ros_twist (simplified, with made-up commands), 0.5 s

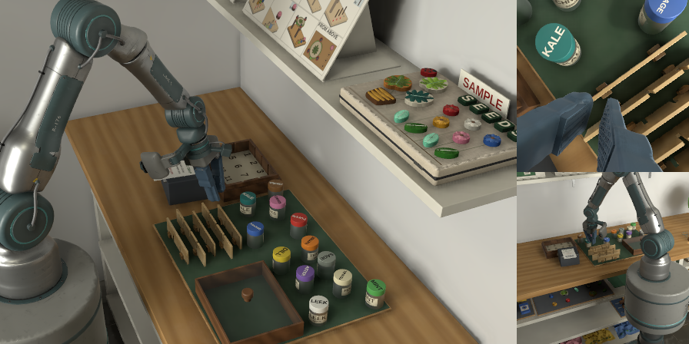R 509 -188 96, 11 -23 -97, -99 -1 -11, 12. Base. Camera -811 -1006 1201, 74 39 -56, 47 -88 1

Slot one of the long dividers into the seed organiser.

twist: {linear: {x: -0.109, y: 0.011, z: -0.001}, angular: {x: 0.26, y: 0.03, z: -0.67}}
gripper: {position: 0.012}
cmd_vel: {linear: {x: 0.000, y: 0.000}, angular: {z: 0.000}}
